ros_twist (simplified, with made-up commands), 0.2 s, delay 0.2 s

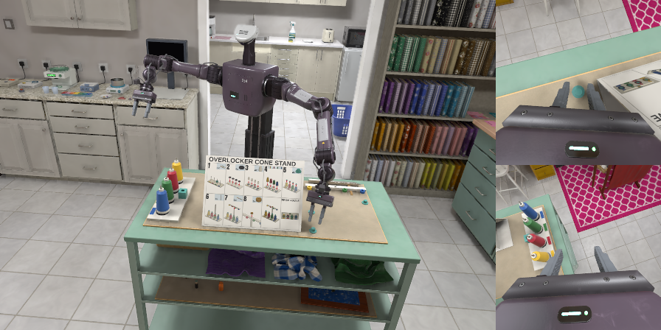R 608 -288 1159, 55 15 -82, 26 -97 0, 61. L 523 683 873, 49 8 -87, 16 -99 0, 34. Base. Camera 1781 1126 1808, -75 -48 -46, -55 83 4

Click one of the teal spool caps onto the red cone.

right_twist: {linear: {x: 0.000, y: 0.000, z: 0.000}, angular: {x: 0.00, y: 0.00, z: 0.00}}
right_gripper: {position: 0.061}
left_twist: {linear: {x: -0.001, y: 0.000, z: -0.008}, angular: {x: 0.00, y: 0.00, z: 0.00}}
left_gripper: {position: 0.034}
cmd_vel: {linear: {x: 0.000, y: 0.000}, angular: {z: 0.00}}
